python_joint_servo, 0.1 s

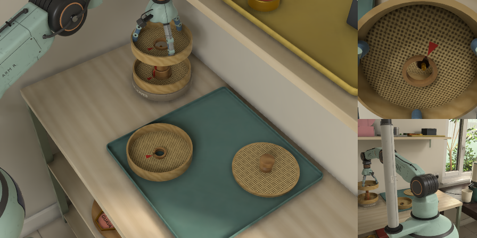R joints -13 61 37 -1 77 -63, 669 159 183, -1 1 -100, 23 97 0, 142, tips 0 -78 147, 73 41 146, -75 42 146. Torso joints 309. Base. Camera -1 -855 1122, 40 55 -73, 81 -59 0
arm.servo_j([-0.229, 1.058, 0.651, -0.014, 1.351, -1.102])
arm.gripper.move(0.142)
arm.move_thumb(0.000, -0.078, 0.147)
arm.move_index(0.073, 0.041, 0.146)
arm.move_middle(-0.075, 0.042, 0.146)
torso.move(0.309)
base.move(0.000, 0.000, 0.000)

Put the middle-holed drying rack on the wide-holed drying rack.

arm.servo_j([-0.242, 1.099, 0.629, -0.013, 1.331, -1.164])
arm.move_thumb(0.000, -0.086, 0.144)
arm.move_index(0.084, 0.050, 0.139)
arm.move_middle(-0.079, 0.046, 0.142)
